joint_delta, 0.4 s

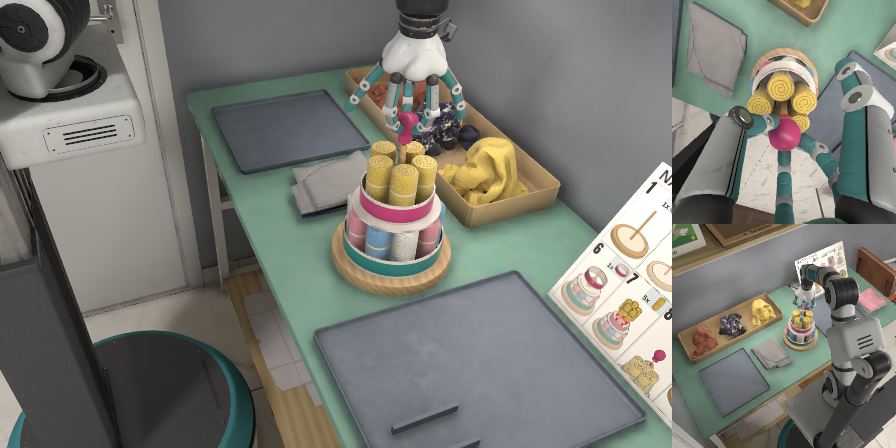R joints 23 28 99 1 54 94, 567 -215 1085, 1 1 -100, -47 -88 -1, 34, tips 0 -23 146, 89 -29 145, 15 21 146, -15 21 146, -95 -31 143. Torso joints 783. Base. Camera 91 -933 1574, 34 69 -65, 91 -42 3

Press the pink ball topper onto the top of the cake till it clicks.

R504515510510472489485t500528481i500500500m482477483r516477484l500500500 B500500500
